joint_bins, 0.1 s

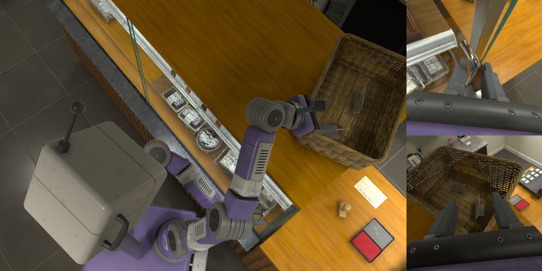R joints -23 -3 -14 58 105 -87 50, 348 -498 986, 34 -80 -50, -93 -36 -5, 60. L joints -36 86 50 99 44 -41 84, 170 -438 412, 13 -77 -62, -99 -17 0, 28. Torso joints 335. Camera -137 -215 1922, 37 3 -93, 15 -99 3

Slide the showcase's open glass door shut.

128 128 128 128 127 127 128 163 131 127 129 134 125 126 131 75 128
